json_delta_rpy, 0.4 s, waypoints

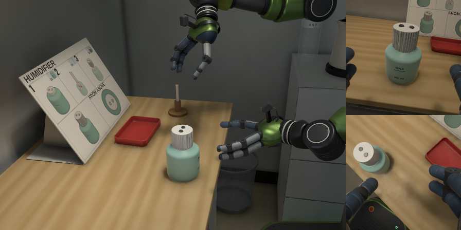R 500 -16 252, 43 33 -84, 62 -79 0, 66, tips 0 -42 145, 12 41 147, -12 41 147. L 401 137 123, 97 -10 -20, -11 -99 0, 124, tips 0 71 146, 12 -70 147, -12 -70 147. Base. Camera 475 941 589, 6 -89 -44, -100 -5 -4

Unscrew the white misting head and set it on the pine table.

{"right": {"position": {"x": -0.2, "y": 0.2, "z": -14.0}, "rotation": {"roll": 0.0, "pitch": -0.1, "yaw": 0.0}, "grip": 0.53, "thumb": {"thumb_x": 0.0, "thumb_y": -0.3, "thumb_z": 0.0}, "index": {"index_x": 0.0, "index_y": 0.4, "index_z": 0.0}, "middle": {"middle_x": 0.0, "middle_y": 0.4, "middle_z": 0.0}}, "left": {"position": {"x": -0.1, "y": 0.1, "z": -14.3}, "rotation": {"roll": 0.0, "pitch": -0.1, "yaw": 0.0}, "thumb": {"thumb_x": 0.0, "thumb_y": 0.0, "thumb_z": 0.3}, "index": {"index_x": 0.0, "index_y": -0.3, "index_z": 0.6}, "middle": {"middle_x": 0.0, "middle_y": -0.3, "middle_z": 0.6}}, "base": {"forward": 0.1, "left": -0.1, "turn_left": 0.0}}
